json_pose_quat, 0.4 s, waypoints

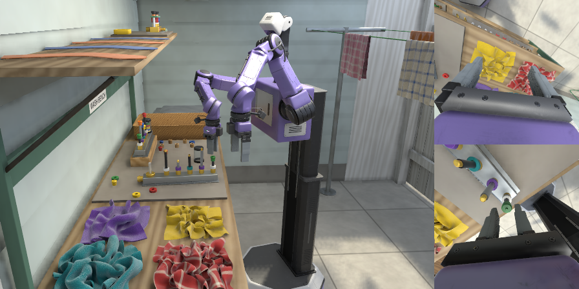R 395 33 161, 1 0 -100, -66 -75 -1, 33. L 405 426 291, 0 0 -100, 0 100 0, 94. Base. Camera 823 1552 749, -27 -90 -33, -96 28 0
{"right": {"position": [0.395, 0.033, 0.161], "rotation": [0.003, -0.935, 0.355, -0.002], "gripper": 0.033}, "left": {"position": [0.405, 0.426, 0.291], "rotation": [0.000, -0.001, -1.000, 0.000], "gripper": 0.094}, "base": [0.000, 0.000, 0.000]}

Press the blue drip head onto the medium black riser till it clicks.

{"right": {"position": [0.417, -0.036, 0.211], "rotation": [0.002, -0.881, 0.473, -0.002]}, "base": [0.000, 0.000, -0.001]}
